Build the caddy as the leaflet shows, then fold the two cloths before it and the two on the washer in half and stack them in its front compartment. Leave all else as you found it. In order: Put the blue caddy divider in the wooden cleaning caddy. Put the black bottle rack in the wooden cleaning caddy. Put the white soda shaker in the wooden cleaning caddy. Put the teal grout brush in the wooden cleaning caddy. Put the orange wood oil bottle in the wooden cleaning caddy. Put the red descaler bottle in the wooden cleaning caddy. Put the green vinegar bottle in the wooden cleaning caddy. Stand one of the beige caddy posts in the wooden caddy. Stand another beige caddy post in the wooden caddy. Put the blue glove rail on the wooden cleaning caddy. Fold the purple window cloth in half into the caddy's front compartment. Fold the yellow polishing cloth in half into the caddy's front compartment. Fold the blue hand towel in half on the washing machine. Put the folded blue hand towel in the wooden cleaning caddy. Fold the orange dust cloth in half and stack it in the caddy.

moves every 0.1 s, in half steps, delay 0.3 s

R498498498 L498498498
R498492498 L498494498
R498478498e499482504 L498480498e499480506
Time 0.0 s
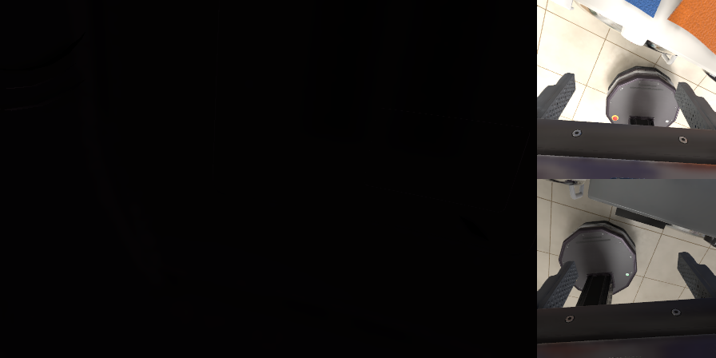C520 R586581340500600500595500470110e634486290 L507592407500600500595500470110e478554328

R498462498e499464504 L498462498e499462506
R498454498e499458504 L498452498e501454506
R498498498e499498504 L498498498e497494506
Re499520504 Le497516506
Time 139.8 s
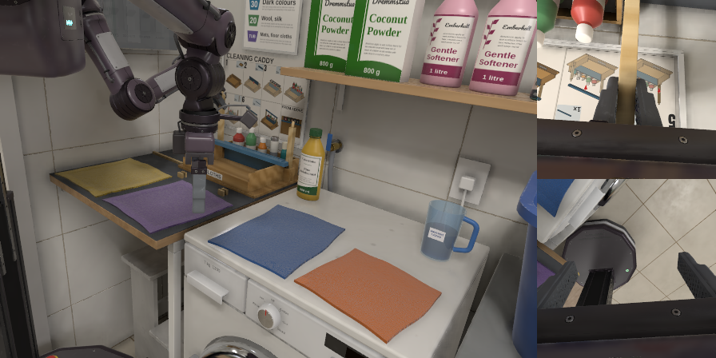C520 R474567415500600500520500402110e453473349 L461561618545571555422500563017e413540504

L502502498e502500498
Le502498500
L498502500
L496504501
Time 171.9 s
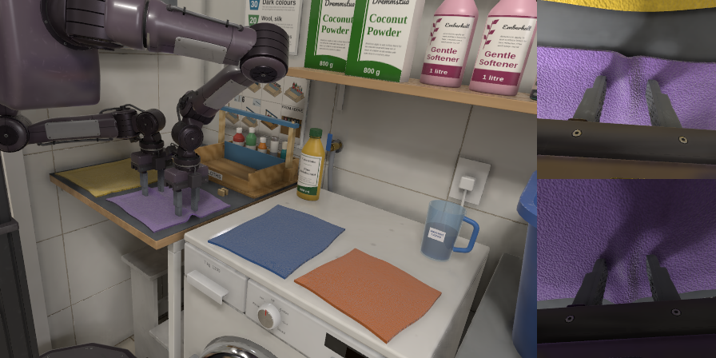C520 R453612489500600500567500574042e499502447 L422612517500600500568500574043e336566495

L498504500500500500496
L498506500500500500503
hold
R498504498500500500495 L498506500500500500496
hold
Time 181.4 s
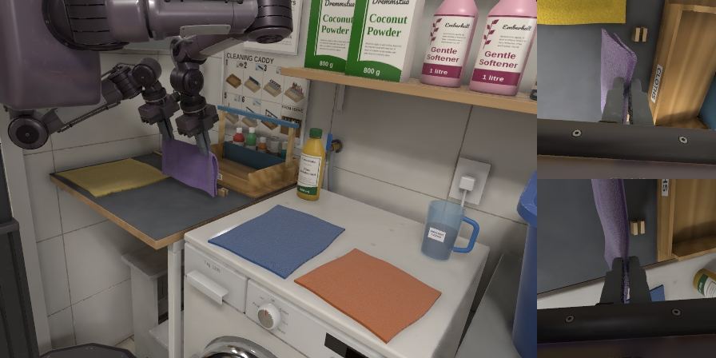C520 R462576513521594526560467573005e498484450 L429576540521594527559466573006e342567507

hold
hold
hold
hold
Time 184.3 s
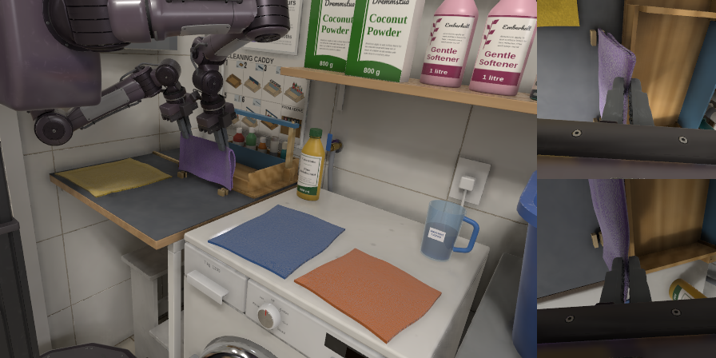C520 R475576532521594527559466573005e497483455 L442576558522594527559466573006e356564513

R523508533 L521508534
R522512531 L523510533504500497500
R522514529502500498500 L522514531
R522516529 L520516530502500498500
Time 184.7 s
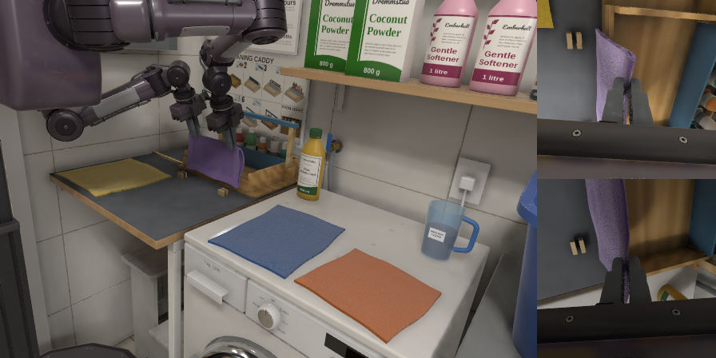C520 R479577539522594527559465573005e496484458 L447578565522594527559466573006e359562517

R522518529504500497500 L520518530502500498500
R520518530504500497500e491512521 L522520529504500497500
R522520527e489512524 L522520527
R520522528504500497500e489512522 L520522526504500497500
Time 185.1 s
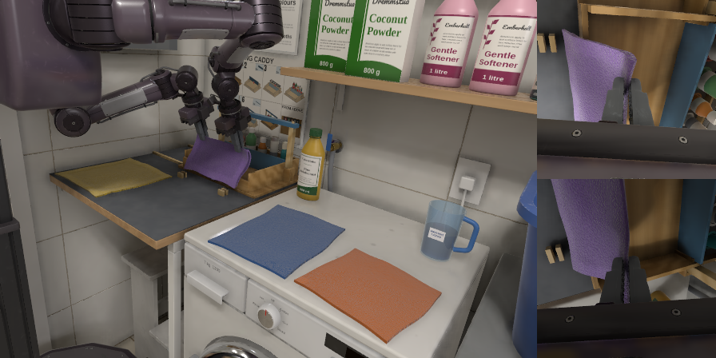C520 R486582547523593529558463572005e494488463 L453582573523593528559464572006e362560524

R519526524504500497500 L518526526
R517528522504500497500 L517528524501500496500
R517530522 L517530522503500496500
R515530522504500497500 L515530522
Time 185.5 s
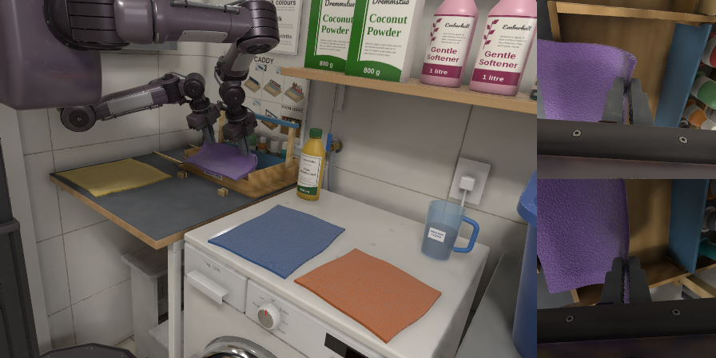C520 R490587552524592530558462572005e492489466 L457587579524592530559462571006e363557528

R515528522 L515530522504500497500
R517530520502500498500 L517530522
R517528522502500498500 L517528522502500498500
R517528524504500497500 L517526522502500498500e519478522
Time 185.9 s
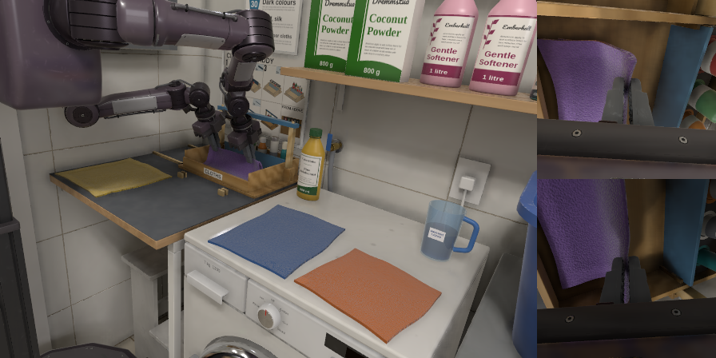C520 R494594558525591532558459571005e490494470 L462594584525591532558460571006e364555533

R517524522 L517524522
R515520520 L515522522
R514516518 L514516516
R512512515 L510512513
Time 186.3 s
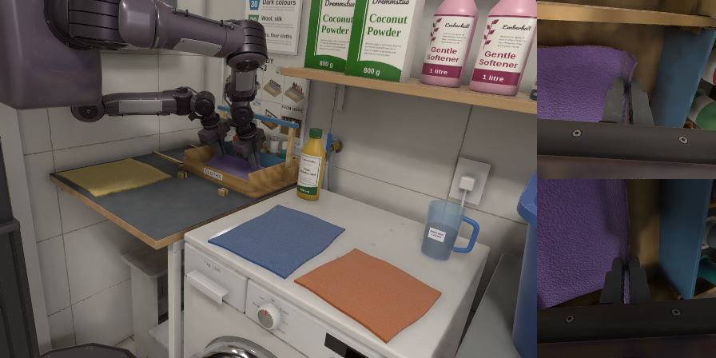C520 R499601563526591533557458570005e487499474 L466601590526591533557458570006e367551537

R507508509 L507506509
R504504503 L503504506
R500500502 L500500502502500498500
hold
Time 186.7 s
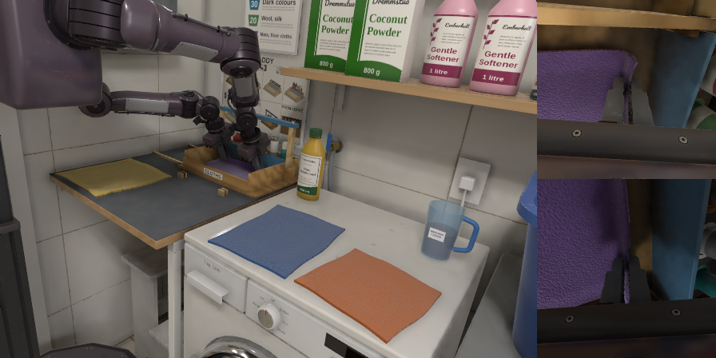C520 R502605568526591533557458570005e483504479 L470605594526591533557458570006e372547539

hold
hold
hold
hold
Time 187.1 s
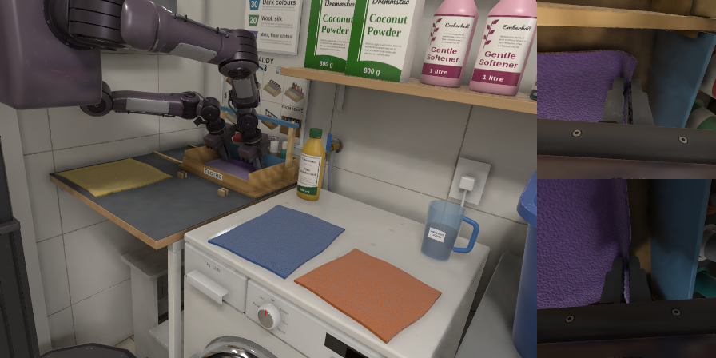C520 R503605568526590534557457570005e482504479 L470605594527590533557457570006e372547539

R499498496
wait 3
R500498498500500498516 L498498498500500500515
hold
R497498496500500500500
L498498498
hold
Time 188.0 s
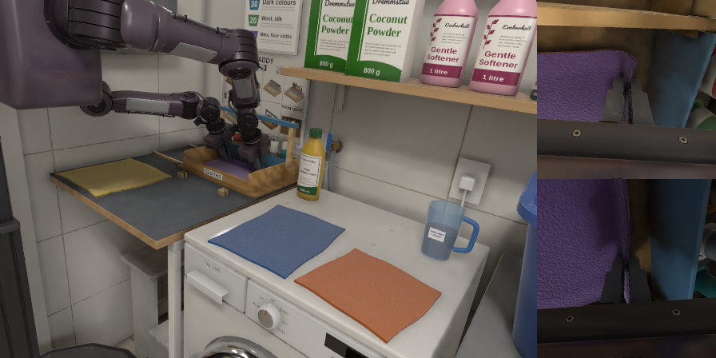C520 R503605568527590533557457570005e482504479 L470605594527590533557457570006e373547539

hold
hold
R498498498
hold
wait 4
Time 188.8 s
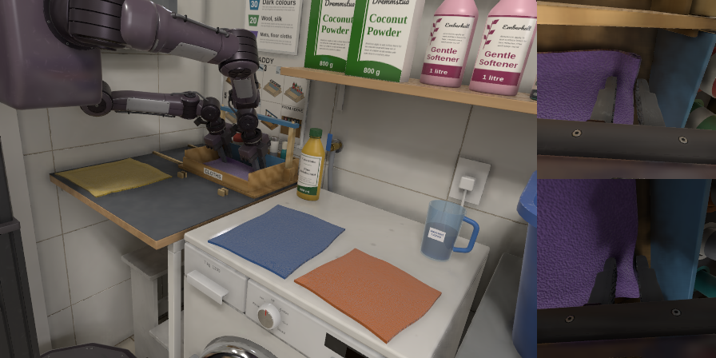C520 R503605568527590533557457570021e482504479 L470605594527590533557457570021e373547539

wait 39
R500494500 L500494500
R503488504 L503488504
R503478504 L503480506498500500500
R503470504 L501470504
R498462498 L498462498500500500503
R489454491e506472501 L491454493500500500500
R480454484498500500506 L478454485500500502506
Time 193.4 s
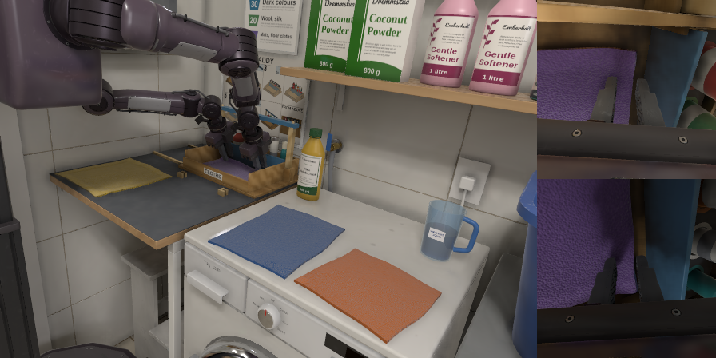C520 R503603569527590533557457570021e482503479 L471603595527591533557458570021e374546540

R471460478 L469460480
R464464474498500500510 L465466476498500500511
R462468475 L463468477
R463470477500502500504 L465470476500500500503
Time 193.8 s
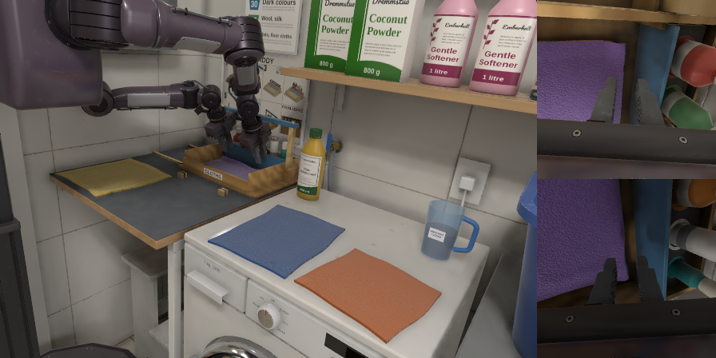C520 R502594568527591533557458571021e485496477 L469594594526591533557458570021e372547539

R467472478 L467472478500500502500
R471474482498500500500 L469476482498500502503
R476480483 L476480485
R480484488500500502503 L482484488
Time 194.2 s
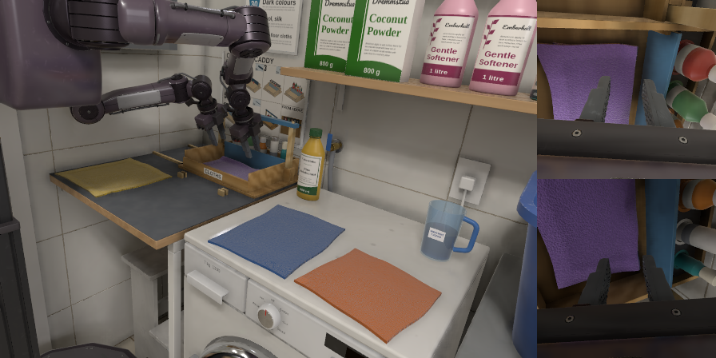C520 R494587562527591532557458570035e488492473 L462587589526591532557459571035e367553534

R487488492 L487488490
R491492493 L491492493
hold
hold
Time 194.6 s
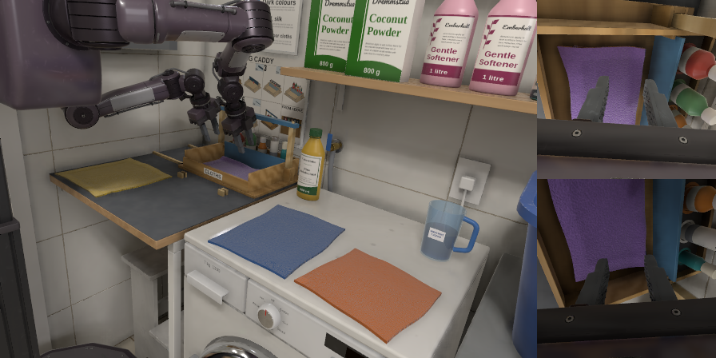C520 R488582559526591532558459570038e490489471 L456582586526591531558459571038e364556530

hold
R486500498496500501503 L489498495500500500503
R473500495494500503505 L477500491498500500505
R461502491496500503500 L462502491496500503500
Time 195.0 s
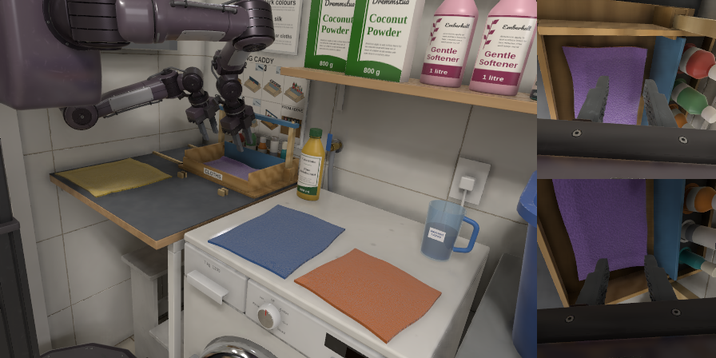C520 R488581559526591532558459570038e490489471 L455582585525592531558460571038e364556530

R450502488496498503509 L452502488497500504510
R440502486496498503500e486498520 L440502488497500504500
R431504485495500505504 L431504485495500505504
R427504485495500505500 L427506485495500505500
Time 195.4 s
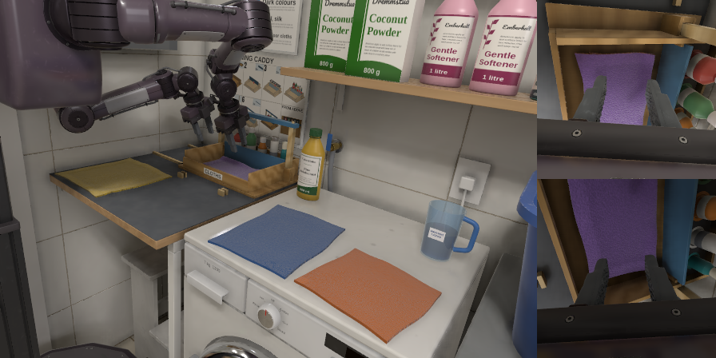C520 R481582557524593529558462572046e489489472 L450582584524592530558462572048e362558527

R427506485495500505505 L427506485495500505504e488512457
R429506483495500505500 L429506483495500505500e494510454
R429504483495500505503 L431506483495500505504
R431504483495500505500 L429506483495500505500
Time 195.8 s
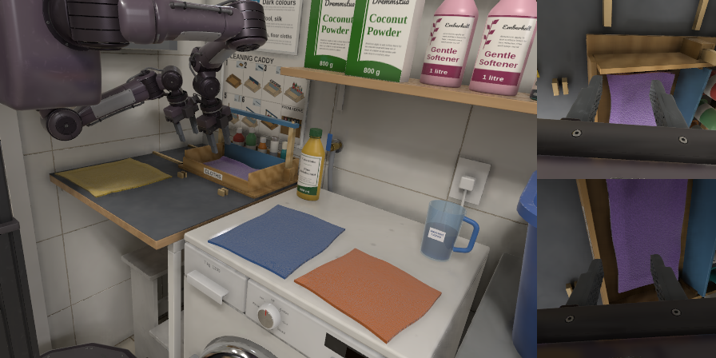C520 R467583555521594526559467573056e486489476 L434583581521594526560466573056e356563519

R429508483493500505503 L429506483495498505500
R431510481493500505500 L431510483493498507500
R433510481495500505500 L433512481493500507503
R432514477493500505500e473510526 L433514479493500507500e479502464
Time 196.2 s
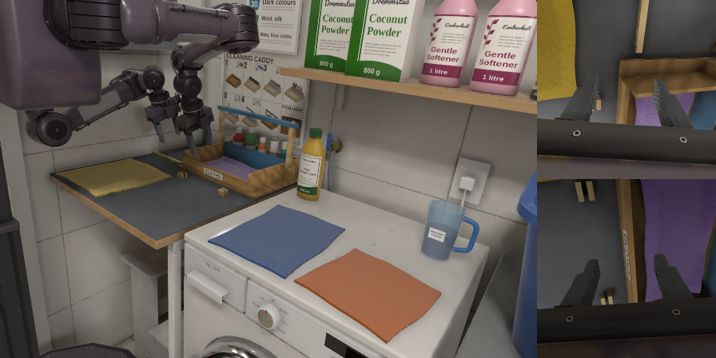C520 R451585551518596522560472575062e482491482 L419585578518596522561471574060e354565507

R432516475491500507500e467500528 L434516476493500507500e468502468
R434518474491500507500e467494526 L434518474493500507500e466502472
R436518476493500507500e469504524 L434518474491500507500e466502472
R436518474493500507500 L434518474491500507500e470500474
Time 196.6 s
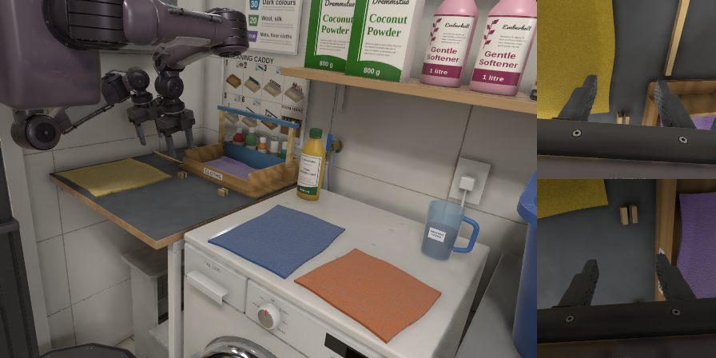C520 R436588547514598516561479576062e476494487 L404588573514598517562478576063e351566497

R436520474491500507500 L436520476493500507500e472496473
R438520474491500507500 L438522474491500507500e478494473
R438522472491500507500 L440522474491500507500e477494475
R444526473493500507500 L444526473493500507500e471496478
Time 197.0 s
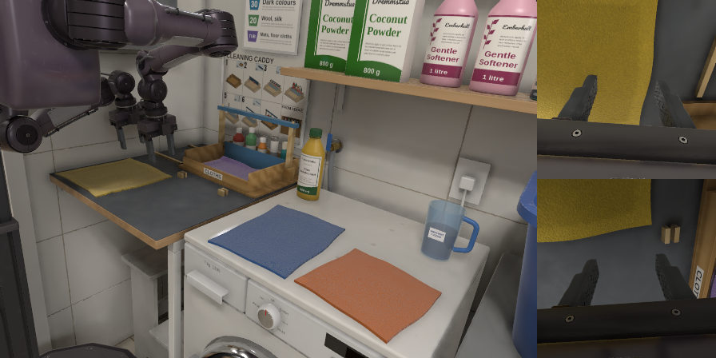C520 R419593541508599509562488577062e467496494 L387593568508599510563488577063e342565487

R452528476493500507500 L450528474493500507500e477496479
R465528478495500505500 L465528478495498507500e486494484
R477526481497498504500 L477526481495498505500e489494489
R486522486497498504500 L484520484e491498493
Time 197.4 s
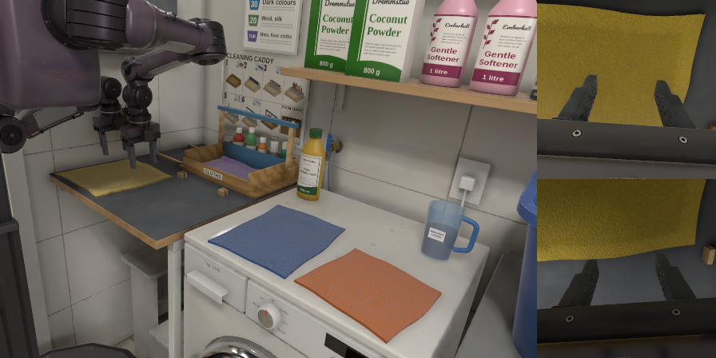C520 R408598536503600503563496578062e462500496 L376598563504600504563495577063e337564482

R493514491 L491514489498500502500e494500497
R495506493 L495506495
hold
R500498498500500500500
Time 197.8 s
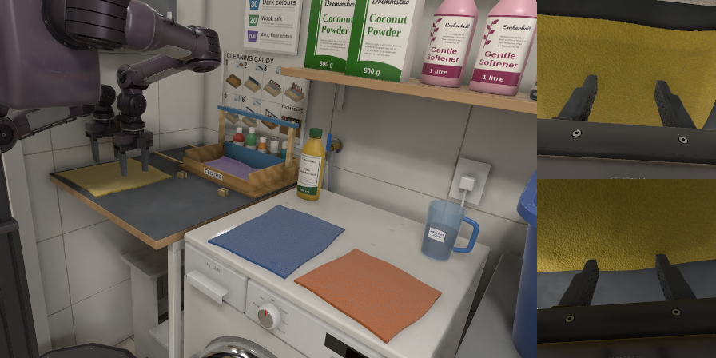C520 R403604533500600500562500578062e459505497 L371604560501600500563499578063e334563478

R500498498
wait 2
L501498496
R501498496 L503498496
hold
R502500498
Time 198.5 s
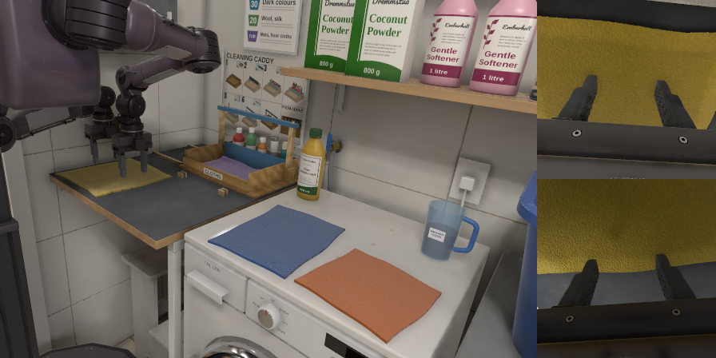C520 R402604533500600499562500578062e459505497 L370604559500600500563500578063e334563478

hold
hold
R498506498 L498508498
R496516497 L496518497
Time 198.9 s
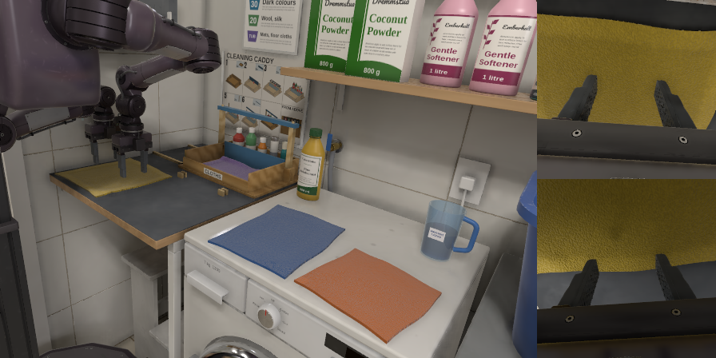C520 R403604533500600499562500578062e459505497 L371604559500600500563500578063e334563478

R496524497 L493524495
R496526497 L493526495
R496522497 L495522495
R498514498 L497516496500498500500
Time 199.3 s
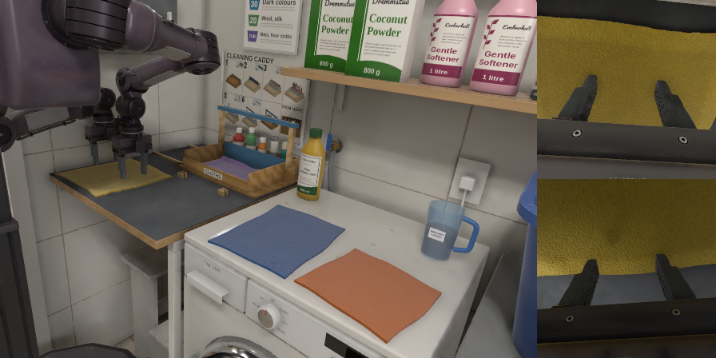C520 R402606533500600499562500578062e458507497 L370606559500600500563500578063e333563478

R500508498
L500500498
hold
hold
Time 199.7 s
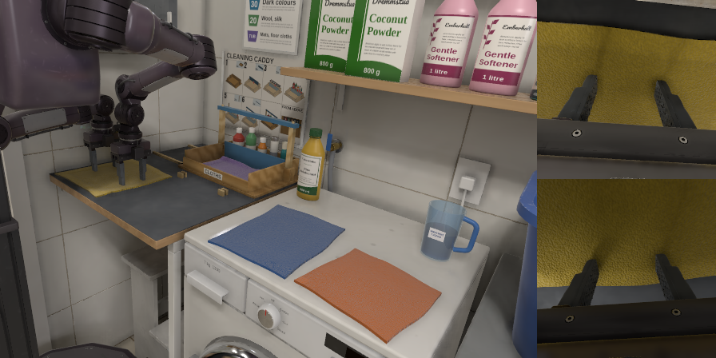C520 R401611533500600499562500578062e457510497 L369611559500600500562500578063e331562477

L499500496
R500502498 L499502496
R499504496
R501506496 L500502498
L500504498
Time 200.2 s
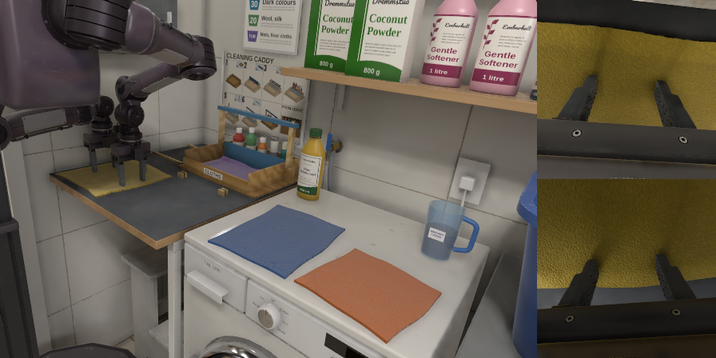C520 R401612533500600499562500578062e456510497 L369612559500600500562500578063e331562477

hold
hold
hold
R499504496500500500492 L500504498500500502491
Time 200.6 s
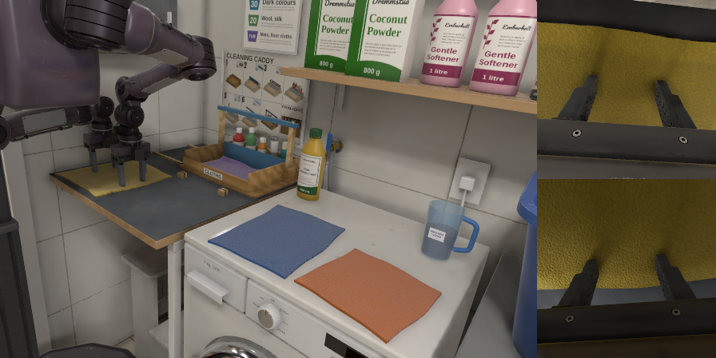C520 R401612533500600500562500578062e456510497 L369612559500600500562500578063e331562477

hold
hold
hold
R502504498
L499504496
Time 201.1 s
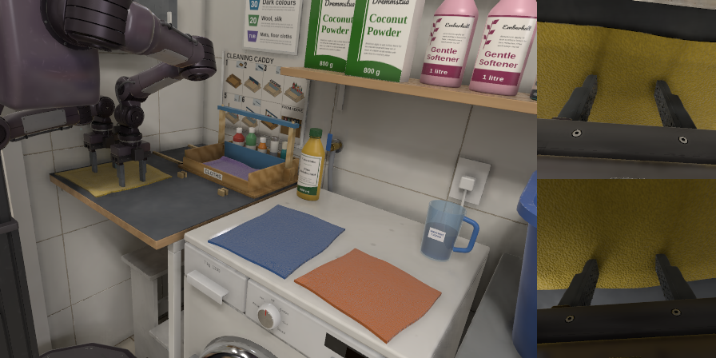C520 R401612533500600500562500578058e456510497 L369612559500600500562500578063e331562477

R502504498500500500493 L499504496500500500494
hold
hold
hold
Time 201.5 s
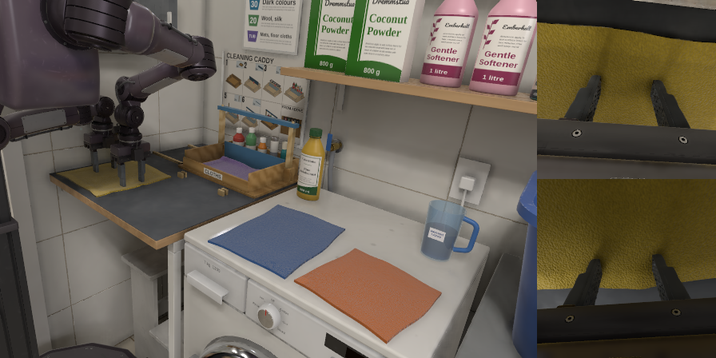C520 R401612533500600500562500578049e456510497 L369612559500600500562500578049e330562477

R502506498500500500493 L500504498500502500493
R502504498
hold
hold
R502506498500502500494 L500504498498500500493
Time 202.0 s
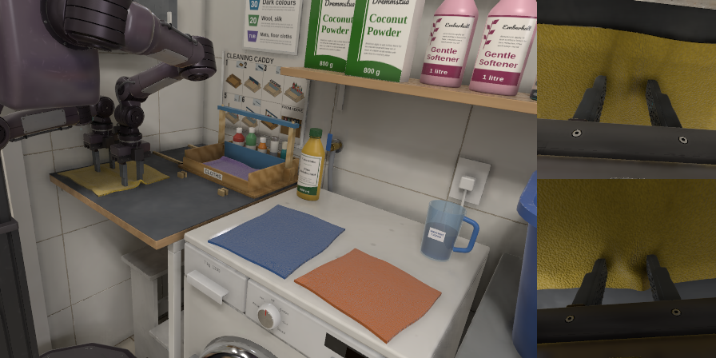C520 R401612533500600500562500578042e456510497 L369612559500600500562500578043e331562477

hold
R502504498 L499504496500500500500
hold
R502504498500500500492 L500506498500500500493
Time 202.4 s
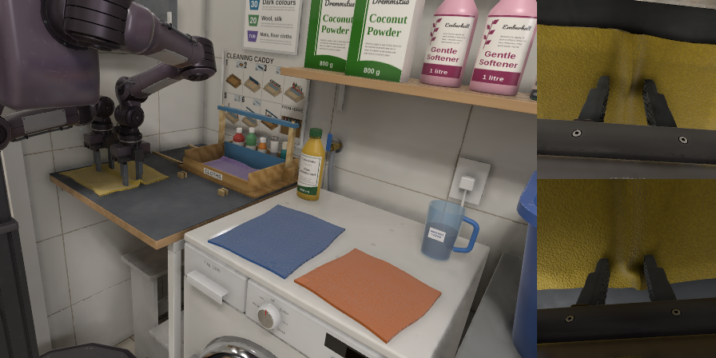C520 R401612533500600500563500578037e456510497 L369612559500600500562500578036e331562477

hold
R502506498 L499504496
hold
R502506498500500500493 L500504498500500500494
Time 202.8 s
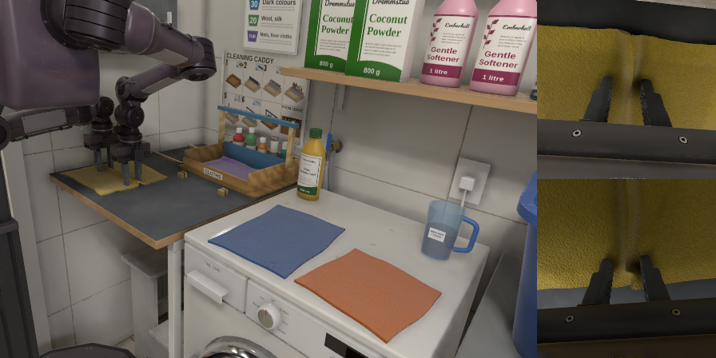C520 R401612533500600500562500578029e456510497 L369612559500600500562500578030e331562477

L500506498
hold
hold
R502504498500500500493 L500504498498500502492
hold
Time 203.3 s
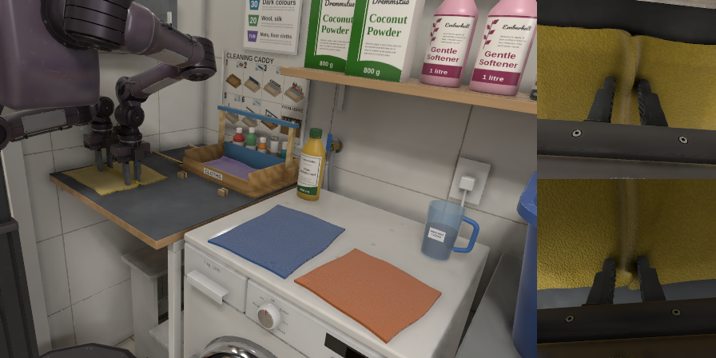C520 R401612533500600500562500578023e456510497 L369612559500600500562499578024e331562477

R502506498 L500506498500500500500
hold
R501506496500500498493 L499506496500500500494
hold
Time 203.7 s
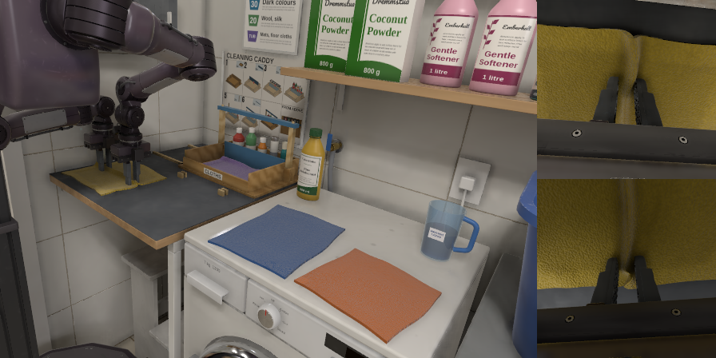C520 R401612533499600500562500578017e457510497 L369612559500600500562501578017e331563478

hold
hold
R501506496500502500496 L499504496500500500495
hold
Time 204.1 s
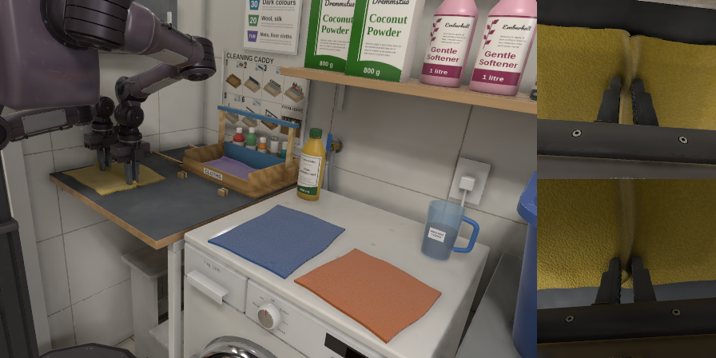C520 R401612533500600500562500578011e456510497 L369612559500600500562500578012e331562477

R503506496500500500500 L497506496
hold
hold
L497506496498500502490
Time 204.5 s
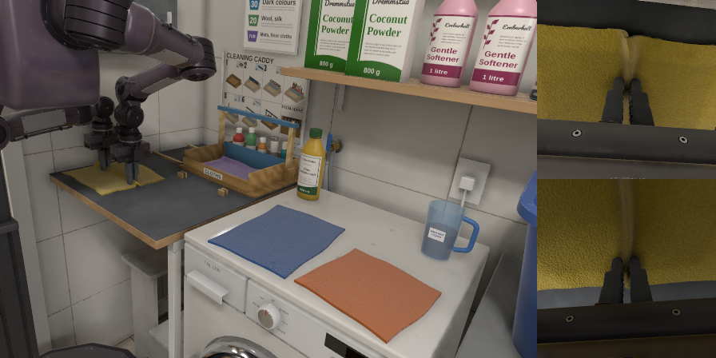C520 R401612533500600500562500578006e456510497 L369612559500600501562499578006e331562477

hold
hold
L499506496500500500500
hold
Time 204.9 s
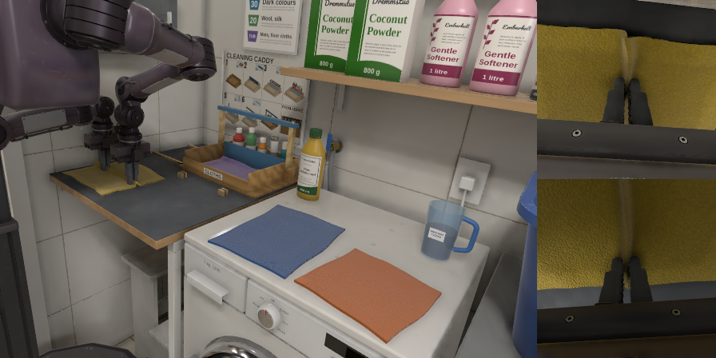C520 R401612533500600500562500578006e456510497 L369612559500600500562500578004e331562477

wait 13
L497504496
hold
L499506496
hold
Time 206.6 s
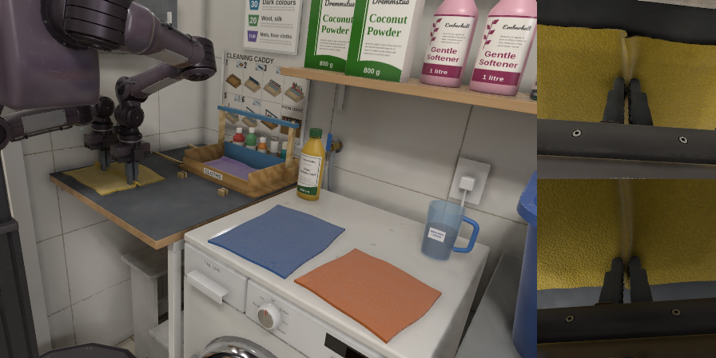C520 R401612533500600500562500578006e457510497 L369612559500600500562500578004e331562477

hold
hold
hold
hold
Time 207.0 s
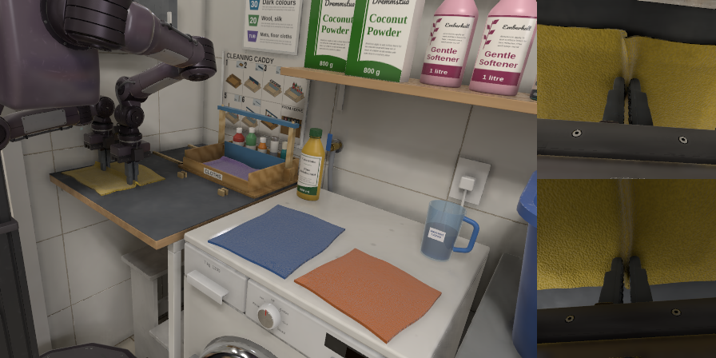C520 R401612533500600500562500578006e457510497 L369612559500600500562500578004e331562477

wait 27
R504498497500502498500 L499494496500502500500
R506486499 L502484498
R510474501504502497500 L506472501502502498500
R510464501505502495500 L510462503504500497500
R512456500505500495500 L512456502506500497500
R516450502505500495500 L517450504507500495500
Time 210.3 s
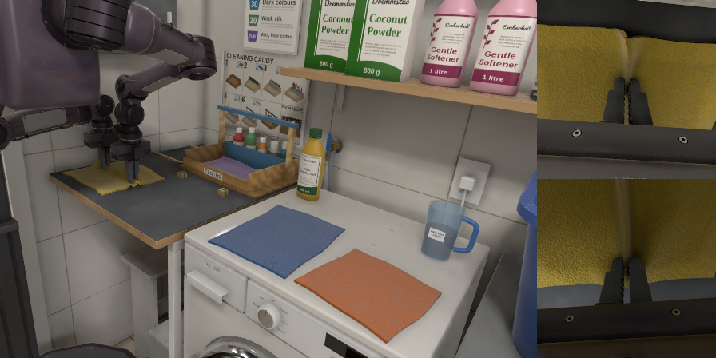C520 R402610534501600500563499578006e457510497 L369610559500600500563500578004e331562477

R523450503507500495500 L523450503507500493500e499502508
R529454502507500493500e512452500 L527452503509500493500
R531456502507500493500e510442501 L531456502509500493500
R533458502509500493500e516448496 L533458502509500493500
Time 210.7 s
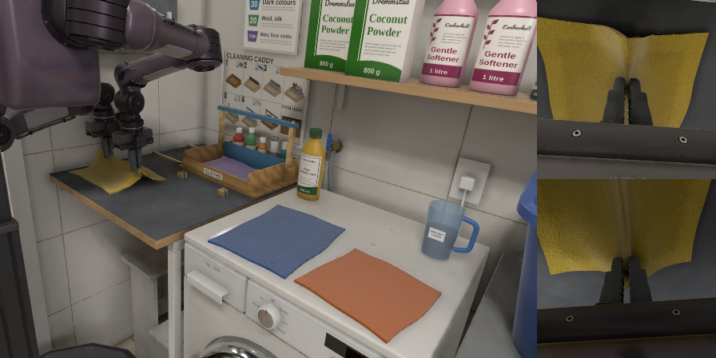C520 R405600534504600505563493577006e460504497 L373600560504600504563494578004e333563477

R538460501509500493500e517452492 L536458501509500493500e500508518
R540462499507500493500e517450490 L540460501509500493500e499502520
R542466497507500493500e520456485 L542466499509500493500e499502522
R544470494507500493500e526470480 L544472496507500495500
